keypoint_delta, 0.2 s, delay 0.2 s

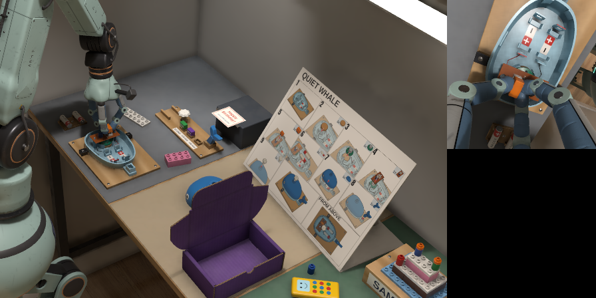R -235 1142 1512, 6 99 -16, -86 -3 -52, 3, tips 0 -18 144, 4 3 146, -5 3 146. Base. Camera 1204, 4 62 78, 100 -6 0

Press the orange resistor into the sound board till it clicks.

R500513500540502524460498476t500533477i459477449m541476449 B500500500
